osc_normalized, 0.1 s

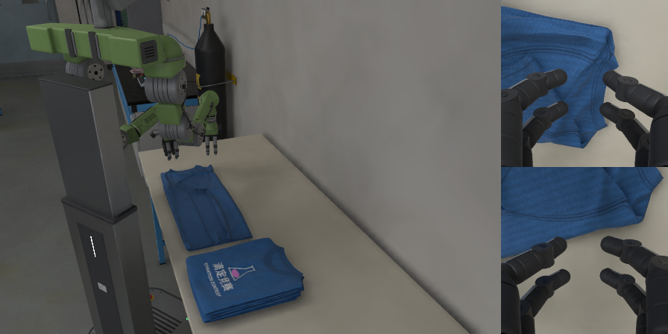R 546 -9 152, -1 -1 -100, 79 62 -1, 32, tips 19 -24 147, 18 24 146, -18 24 147, -18 -23 147. L 447 167 123, 1 0 -100, 54 84 0, 33, tips 18 25 147, 18 -25 147, -18 -25 147, -18 25 147. Base. Camera -880 -1122 982, 75 47 -46, 53 -85 0

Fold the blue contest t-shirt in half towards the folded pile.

[0.062, 0.105, -0.010, 0.005, 0.002, 0.080, 0.42, 0.000, 0.000, 0.000, 0.000, 0.000, 0.000, 0.000, 0.006, 0.000, 0.000, 0.000, 0.000, -0.028, 0.032, 0.037, 0.010, 0.001, -0.041, 0.40, 0.000, 0.000, 0.000, 0.000, 0.000, 0.000, 0.000, 0.000, 0.000, 0.000, 0.000, 0.000, 0.000, 0.000, 0.000]
